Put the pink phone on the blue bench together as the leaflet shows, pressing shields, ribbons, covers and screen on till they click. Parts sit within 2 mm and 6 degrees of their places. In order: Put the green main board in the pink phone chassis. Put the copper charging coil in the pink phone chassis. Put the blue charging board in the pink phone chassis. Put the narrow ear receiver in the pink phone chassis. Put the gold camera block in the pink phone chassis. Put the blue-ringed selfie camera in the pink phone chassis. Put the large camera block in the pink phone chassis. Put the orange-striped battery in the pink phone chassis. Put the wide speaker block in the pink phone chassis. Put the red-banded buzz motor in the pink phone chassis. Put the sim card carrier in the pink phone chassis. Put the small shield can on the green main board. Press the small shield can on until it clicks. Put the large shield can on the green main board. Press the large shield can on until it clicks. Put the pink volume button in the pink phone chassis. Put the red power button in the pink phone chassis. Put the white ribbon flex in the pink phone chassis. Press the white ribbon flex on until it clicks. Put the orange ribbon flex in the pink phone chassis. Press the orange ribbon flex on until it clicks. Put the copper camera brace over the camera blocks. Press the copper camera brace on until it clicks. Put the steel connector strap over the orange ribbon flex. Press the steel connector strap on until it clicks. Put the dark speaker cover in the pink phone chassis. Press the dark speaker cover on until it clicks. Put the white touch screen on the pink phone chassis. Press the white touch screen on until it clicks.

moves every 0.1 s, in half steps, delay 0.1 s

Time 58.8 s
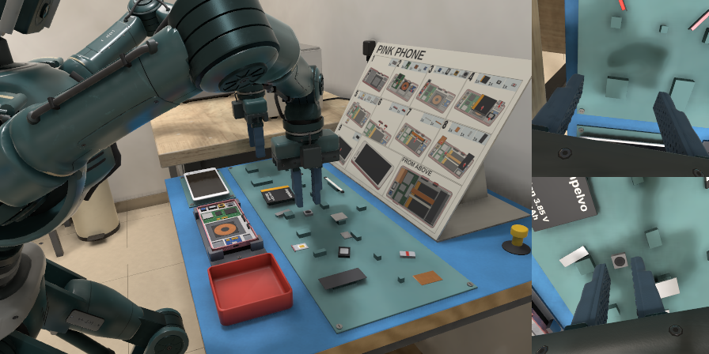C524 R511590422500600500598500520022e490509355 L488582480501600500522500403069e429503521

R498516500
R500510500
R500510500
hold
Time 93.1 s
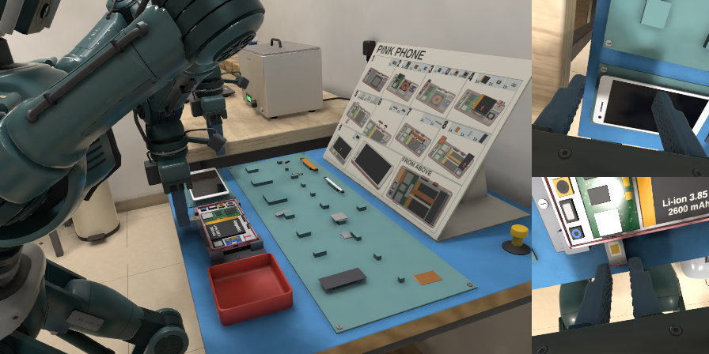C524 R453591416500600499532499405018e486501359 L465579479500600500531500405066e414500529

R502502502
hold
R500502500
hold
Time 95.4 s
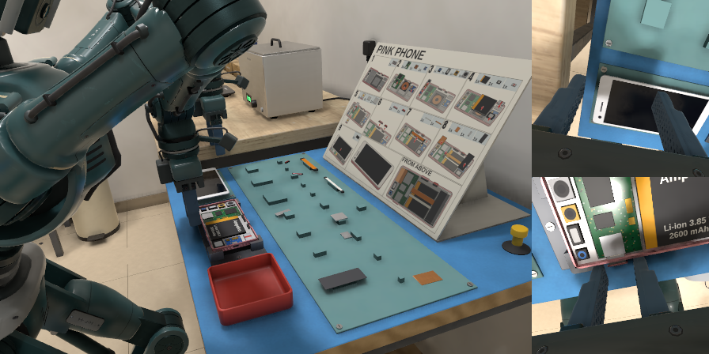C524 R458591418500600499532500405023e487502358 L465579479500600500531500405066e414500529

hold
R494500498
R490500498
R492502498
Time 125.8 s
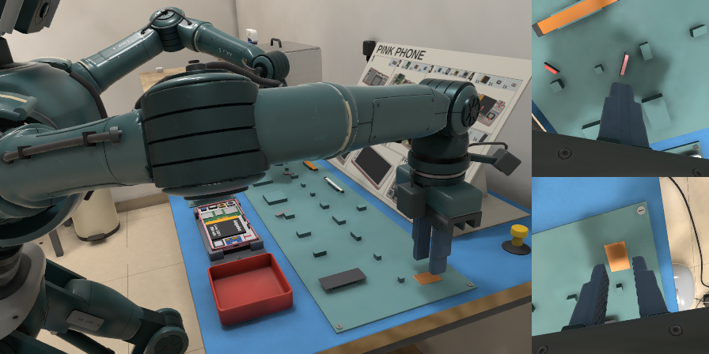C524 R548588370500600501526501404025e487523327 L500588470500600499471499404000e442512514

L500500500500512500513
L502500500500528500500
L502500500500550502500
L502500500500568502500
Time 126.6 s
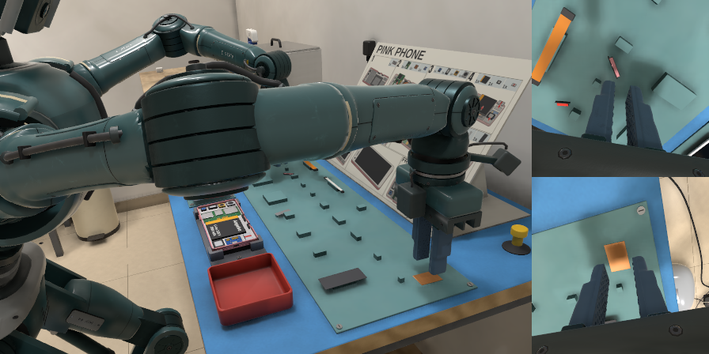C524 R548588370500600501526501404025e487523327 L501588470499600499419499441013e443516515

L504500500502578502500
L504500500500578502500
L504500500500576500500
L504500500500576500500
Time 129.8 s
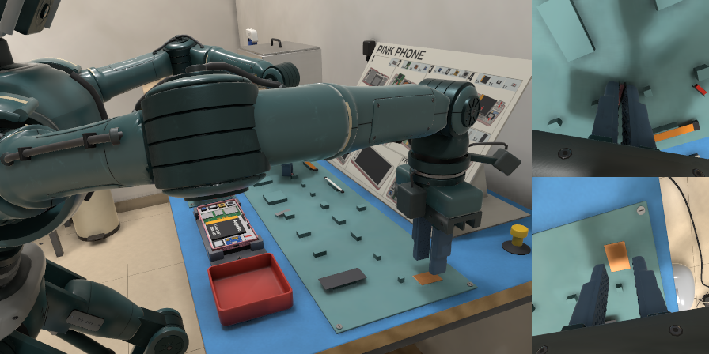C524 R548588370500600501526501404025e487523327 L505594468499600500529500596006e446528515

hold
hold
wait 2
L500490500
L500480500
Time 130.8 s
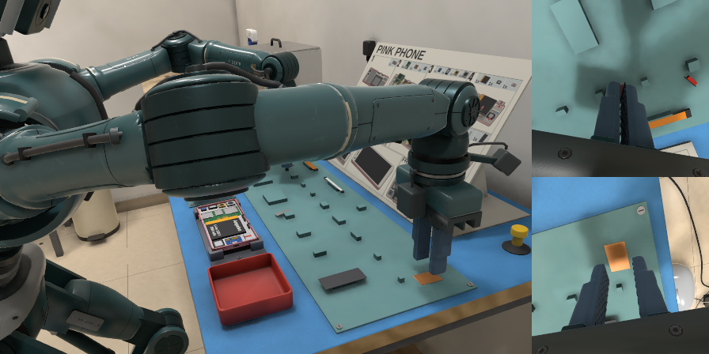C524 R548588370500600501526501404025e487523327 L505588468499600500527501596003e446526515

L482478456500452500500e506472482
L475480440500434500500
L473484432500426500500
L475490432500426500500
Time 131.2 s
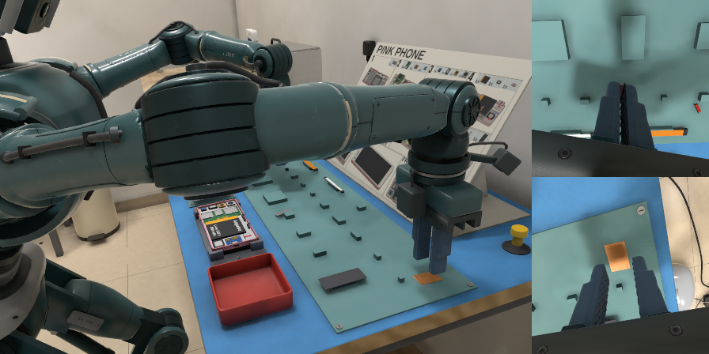C524 R548588370500600501526501404025e487523327 L500583457499600500487500599003e447521511

L473494432500426500500
L473498432498426500500
L473500432498424500500e512476460
L473502432500424500500
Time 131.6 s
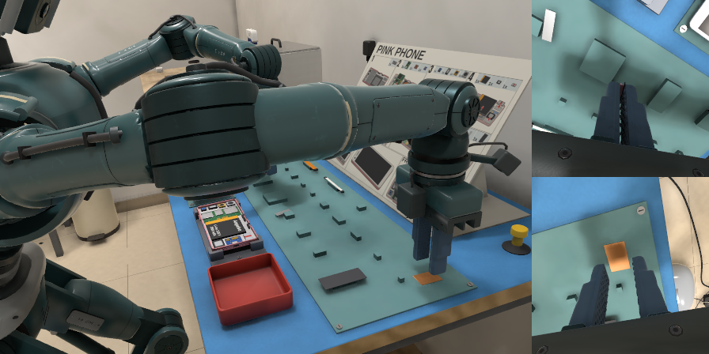C524 R548588370500600501526501404025e487523327 L493582441498600500430499572003e450515501

L473504430500424498500
L473508432498426498500
L473510432498424500500
L473512434500424500500e507482444
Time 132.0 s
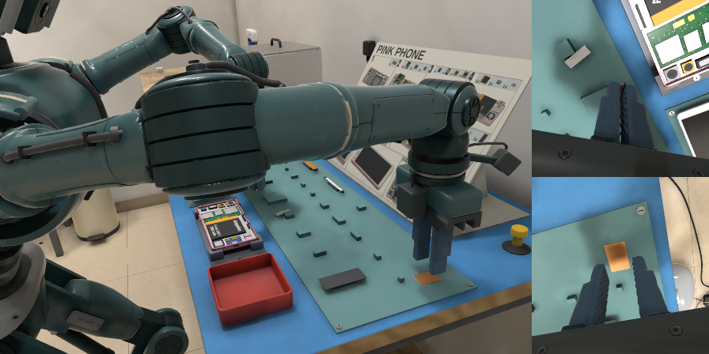C524 R548588370500600501526501404025e487523327 L488583427499600499404499529003e452512494

L477514440500428500500e503480446
L481514450498434498500
L488512466498450498500
L492508482500472500500
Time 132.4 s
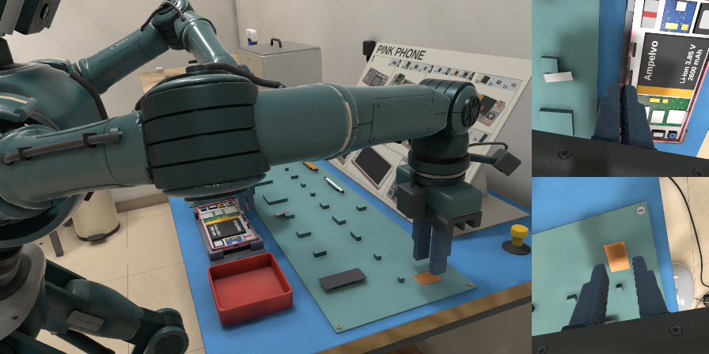C524 R548588370500600501526501404025e487523327 L483586415499600499402499478003e453508482

L498502492500486500500
L500500498
hold
hold
L502506502500500502500
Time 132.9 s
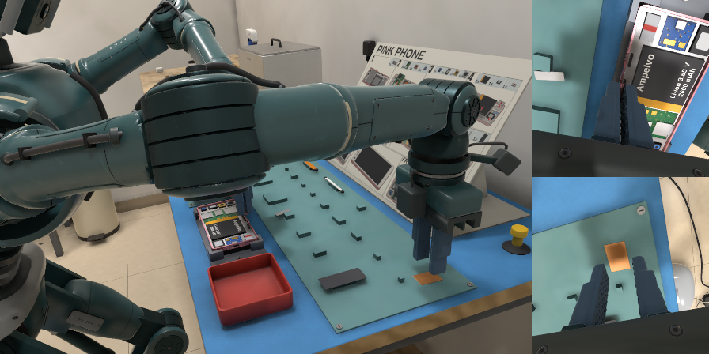C524 R548588370500600501526501404025e487523327 L482587414499600499405499469003e454508480

L502514504
L500514504
L500510502
hold
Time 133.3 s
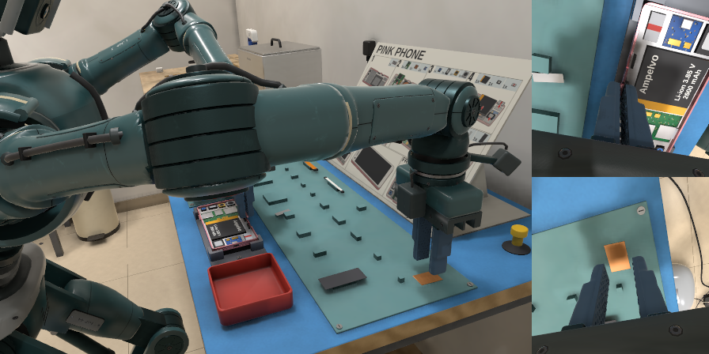C524 R548588370500600501526501404025e487523327 L482589414498600499405498469003e454509480

hold
hold
L498502500
L498502500500500502500
L498502498
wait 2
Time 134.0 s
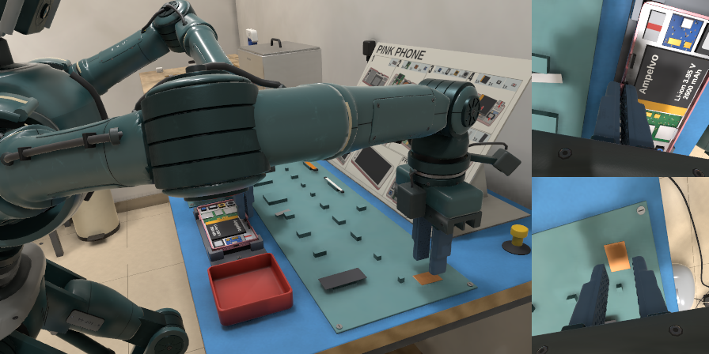C524 R548588370500600501526501404025e487523327 L482589414498600499405497469003e454510480

L500502498
L500502496
hold
L500500500
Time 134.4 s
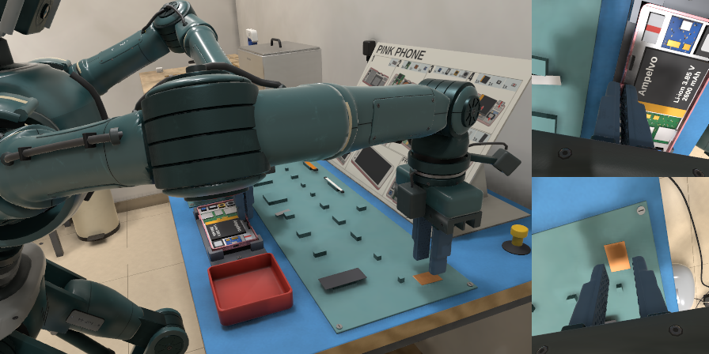C524 R548588370500600501526501404025e487523327 L482589414498600499405497469003e454510479

L502500502
hold
L504500502
hold
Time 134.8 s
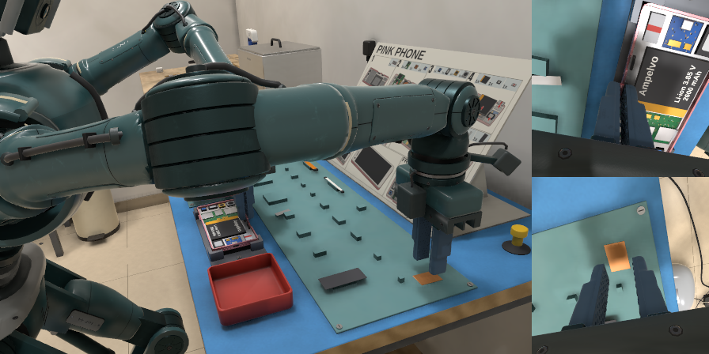C524 R548588370500600501526501404025e487523327 L482589414498600499405497469003e454510480

hold
L502500502
L500500502
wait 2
L500500500500500500510
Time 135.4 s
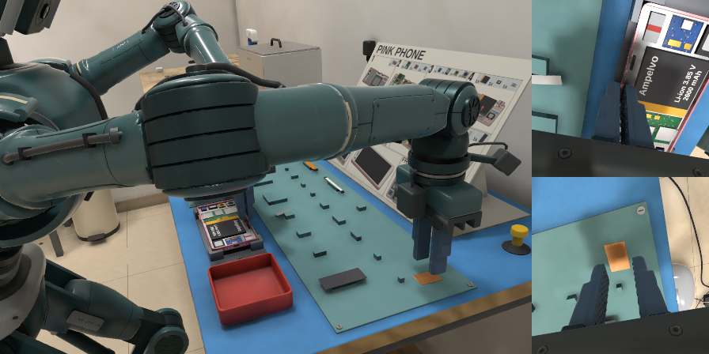C524 R548588370500600501526501404025e487523327 L482590414498600499405497469003e454510480

L500500500500500500506
hold
hold
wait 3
L500496500
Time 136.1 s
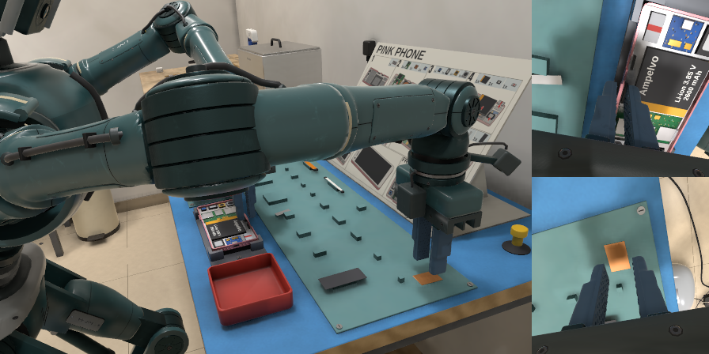C524 R548588370500600501526501404025e487523327 L482590414498600499405497469009e454510480

L500492500
L500488500
L500486500
hold
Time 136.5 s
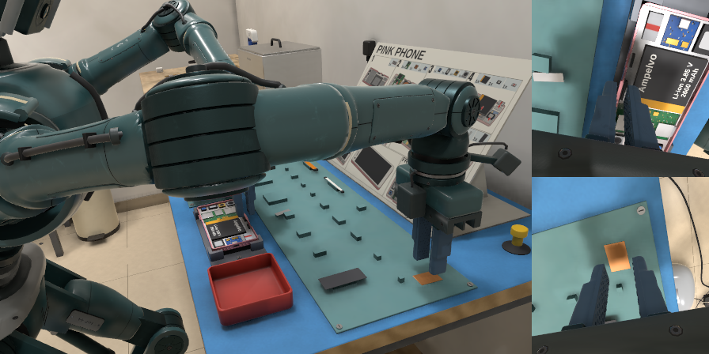C524 R548588370500600501526501404025e487523327 L482588414498600499405497469009e454509480

hold
hold
L504496512500488500503
L508492526500474498500
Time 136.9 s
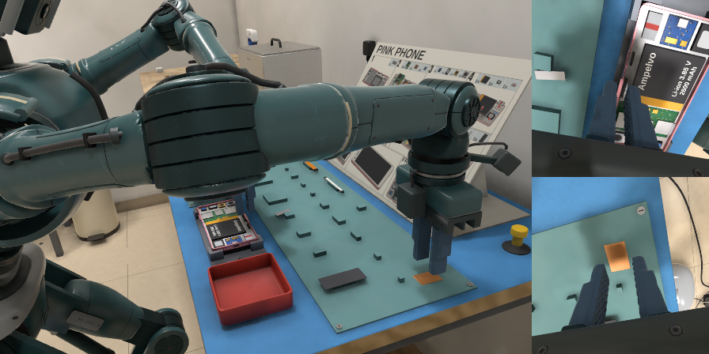C524 R548588370500600501526501404025e487523327 L483587414497600499405497467009e454509480

L514488546500456498500
L521484566500438500500
L525484582500428500500
L527486594502428500500e471474550
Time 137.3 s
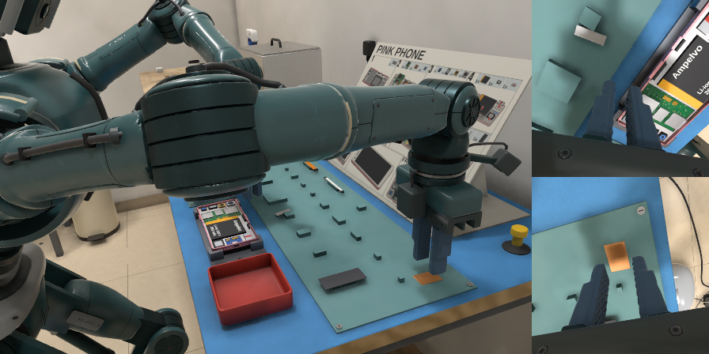C524 R548588370500600501526501404025e487523327 L486584426499600498425498434012e451505487

L529488598502428500500
L529492598500428498500
L529498600500428498500
L529500598502430500500
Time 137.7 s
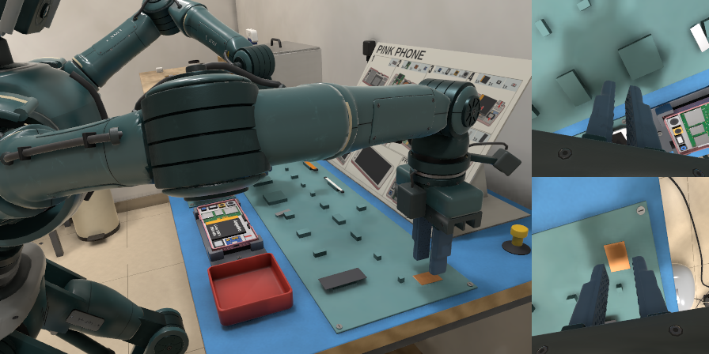C524 R548588370500600501526501404025e487523327 L493582448500600499471499404012e445501498

L531502598502428500500
L529508596500428498500
L529514598500428498500e486522542
L529516596500428500500e492538546
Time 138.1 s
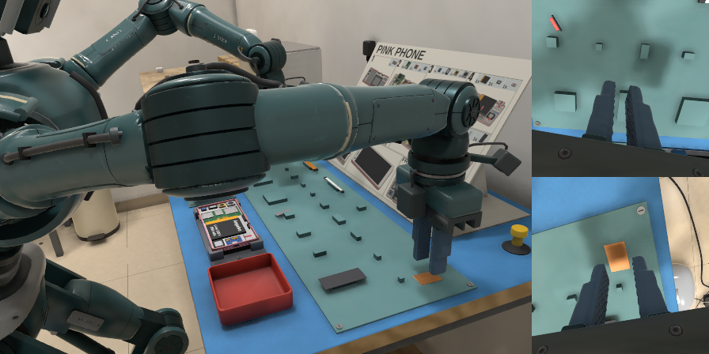C524 R548588370500600501526501404025e487523327 L500583469501600499526499403012e440502507

L527520584502432500500e496542540
L521520568502438498500e496534530
L512516548502454498500e498520516
L508510528500474500500
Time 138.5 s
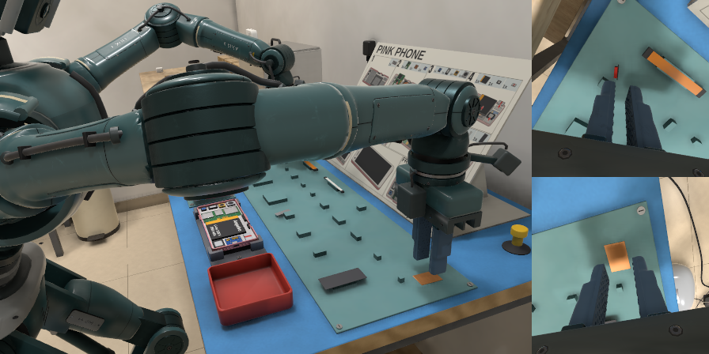C524 R548588370500600501526501404025e487523327 L505587486501600500569499428012e439510516

L504504512500488500500
hold
hold
hold
hold
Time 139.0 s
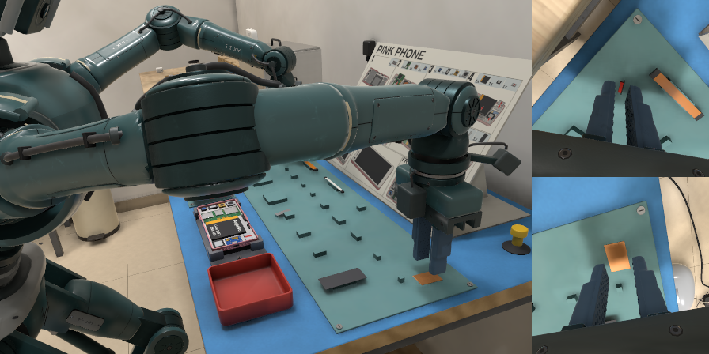C524 R548588370500600501526501404025e487523327 L506588489501600500575499434012e439511517

L502512498
L502524498
L502526498
L502520498e504516504
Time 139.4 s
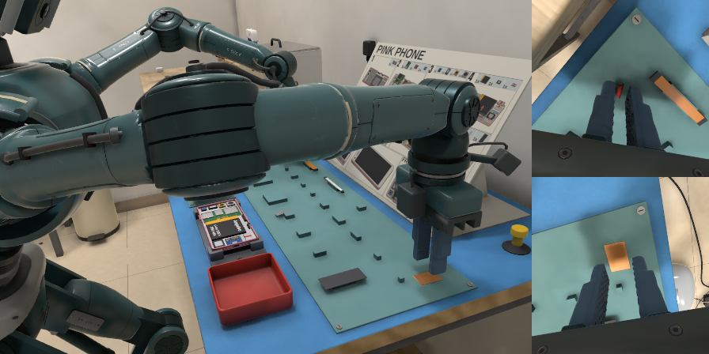C524 R548588370500600501526501404025e487523327 L506591488501600500575499434012e439512516

L502512498e502518508
L500508500e500516508
L500504500
hold
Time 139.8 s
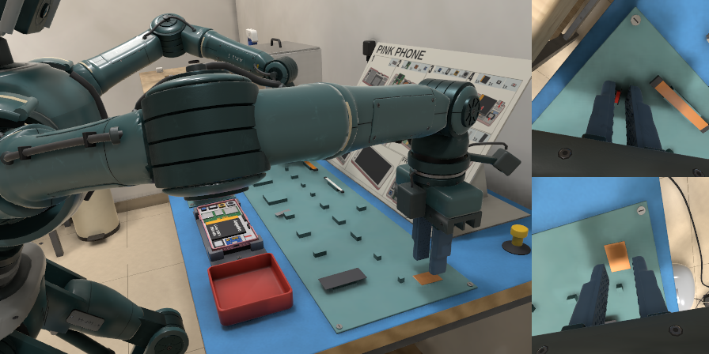C524 R548588370500600501526501404025e487523327 L507594488501600500575499434012e440516518

hold
L500500500500500500496
hold
L500500500500500500497
L500500500500500500497
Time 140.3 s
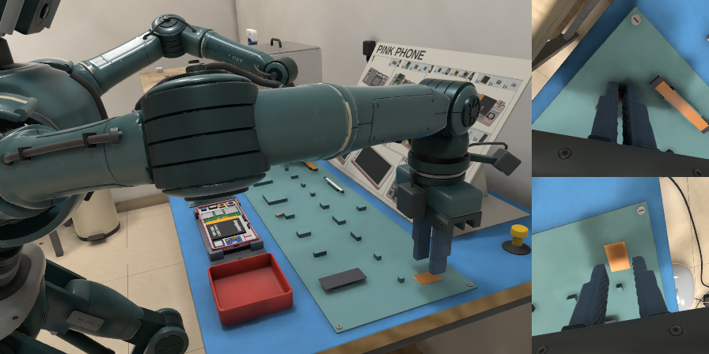C524 R548588370500600501526501404025e487523327 L507594488501600500575499434006e440516518

hold
hold
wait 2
L500490500
L500480500
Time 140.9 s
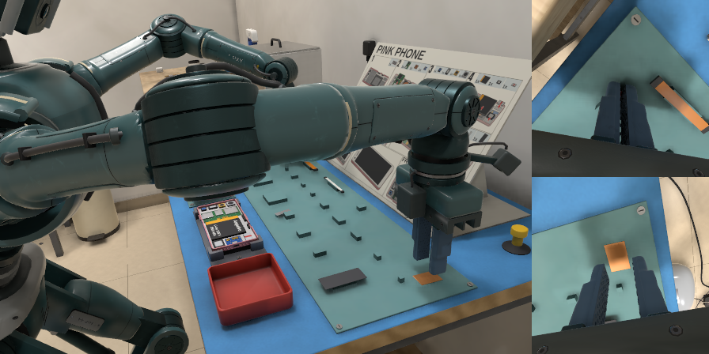C524 R548588370500600501526501404025e487523327 L507594488501600500575499434003e440516518

L500472500
L500470498500502500500
L494470480500512500500
L490474456500524500500
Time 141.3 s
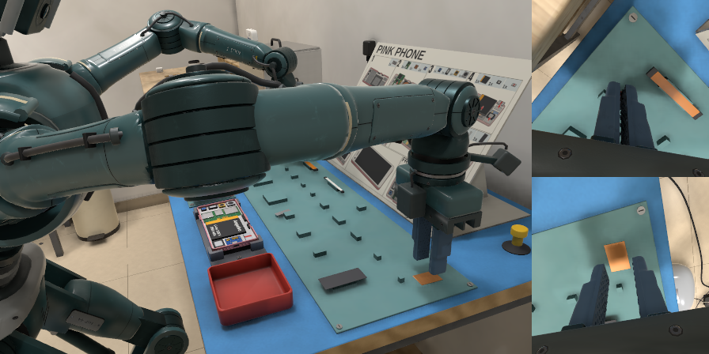C524 R548588370500600501526501404025e487523327 L506587486501600500572499431003e439513517

L483476428500546500500
L479480410502564502500
L475486402502570502500
L475492398500570500500
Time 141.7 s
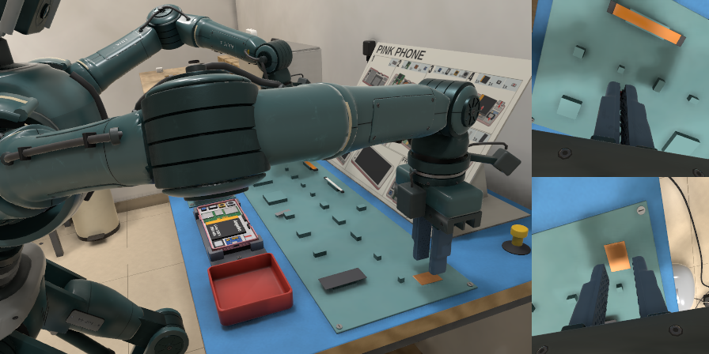C524 R548588370500600501526501404025e487523327 L502583471501600501543500410003e441511514

L475496398500572500500
L475498398500574502500
L475500396500572502500
L477502398500570500500e529500442
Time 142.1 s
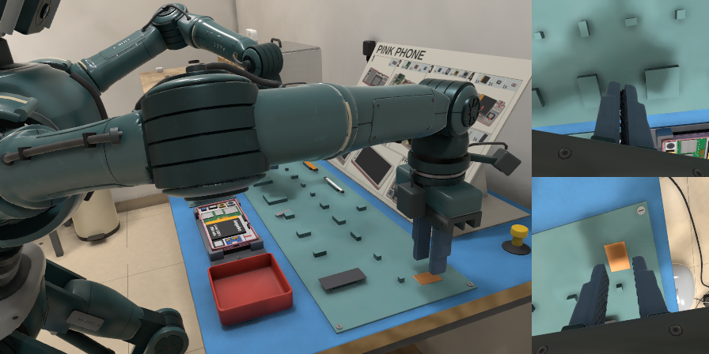C524 R548588370500600501526501404025e487523327 L496582448501600500488501401003e446510505

L475504398502572500500
L475506398502572500500
L475512398500574502500
L477514400500572502500
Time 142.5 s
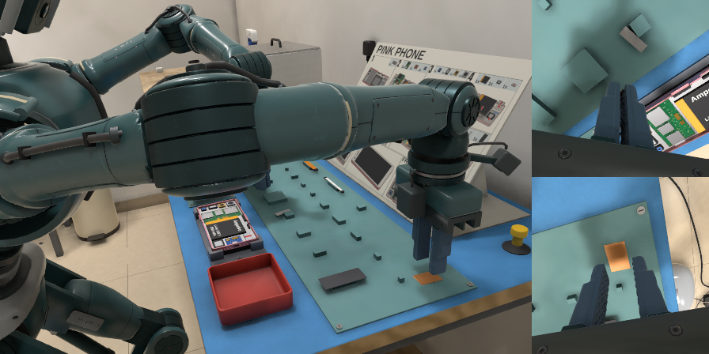C524 R548588370500600501526501404025e487523327 L490583426501600501438502422003e453511492

L479514410500570502500
L483514428500562500500
L487512448498546500500
L492508470498528500500
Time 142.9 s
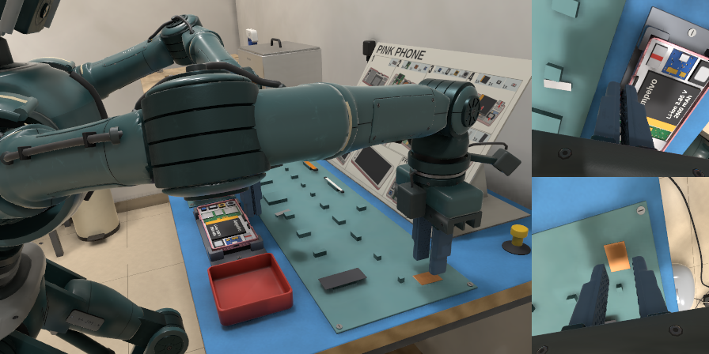C524 R548588370500600501526501404025e487523327 L486586408500600501408501461003e457516477

L498504488500512500500
L500502496
L500500500500500500500
hold
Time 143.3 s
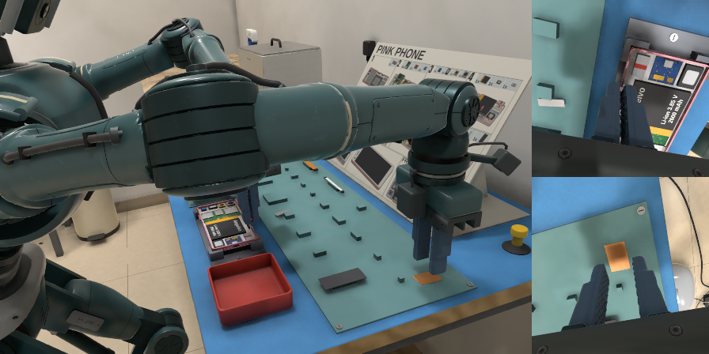C524 R548588370500600501526501404025e487523327 L485587405500600500405501469003e458518474

L500502502
L500506502
L498512504
L498512502
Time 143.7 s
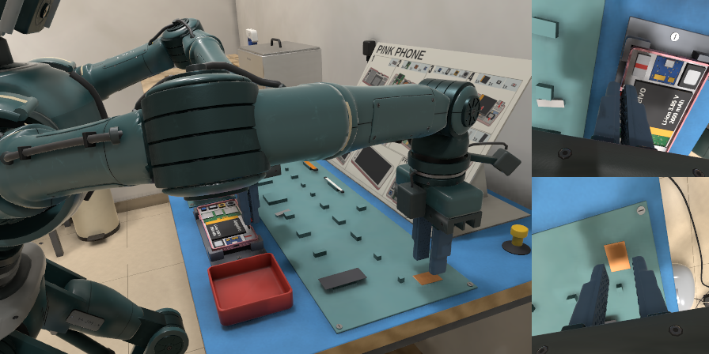C524 R548588370500600501526501404025e487523327 L485588406500600500405501469003e458518475

L500508500
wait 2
L500502500
L498502500
hold
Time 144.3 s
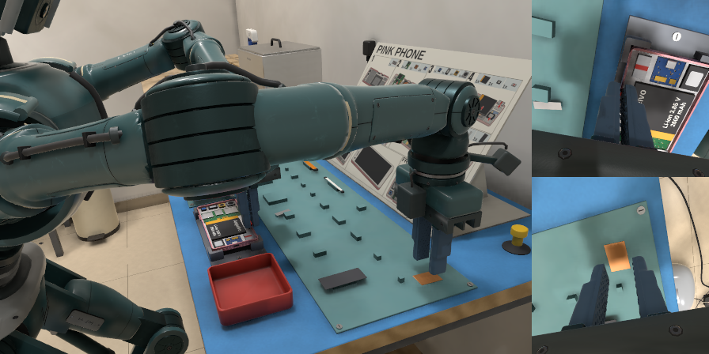C524 R548588370500600501526501404025e487523327 L485589406500600500405501469003e458519475

L500502498
hold
L500502498
L500502496
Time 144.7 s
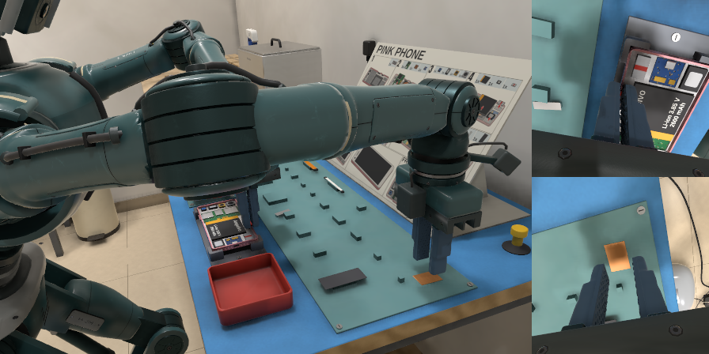C524 R548588370500600501526501404025e487523327 L485589406500600500405501469003e458519475

hold
L500502500
L500500502498500500500
L502500504
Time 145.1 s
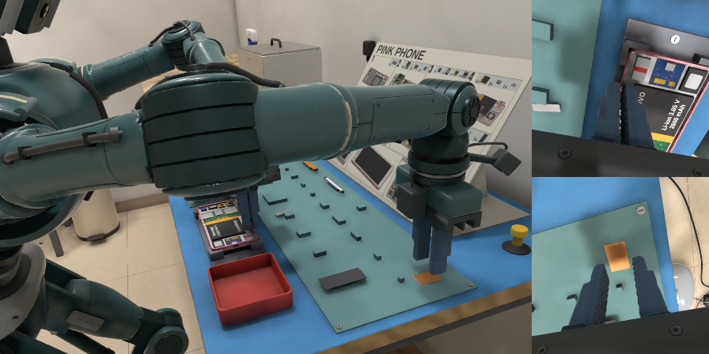C524 R548588370500600501526501404025e487523327 L485589405500600500405500469003e458519474

L504500502
L504502502
hold
L502502500
L500500500
hold
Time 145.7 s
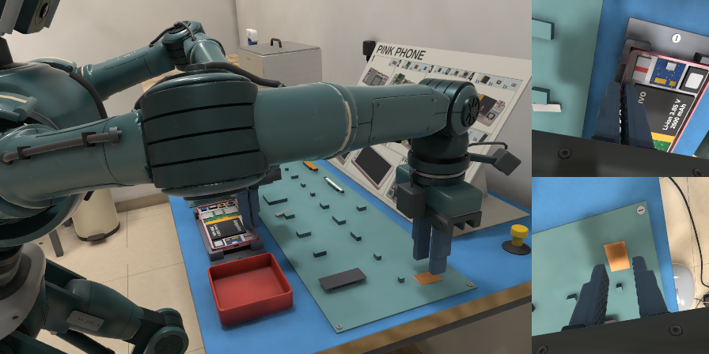C524 R548588370500600501526501404025e487523327 L485589405500600499405500469003e458519475

hold
L500500500500500500510
L500500500500500500506
hold
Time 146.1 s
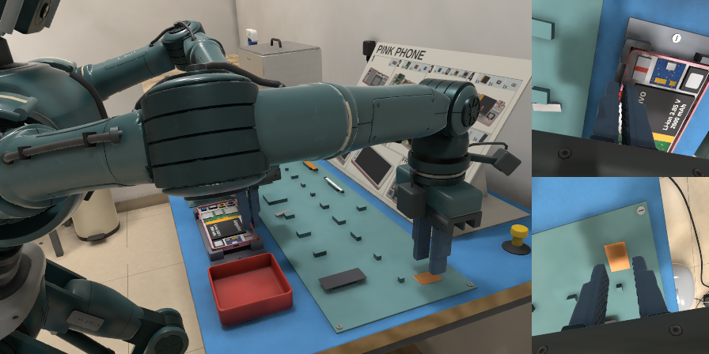C524 R548588370500600501526501404025e487523327 L485589406500600500405500469013e458519475

L500496500
L500492500
L500488500
L500486500
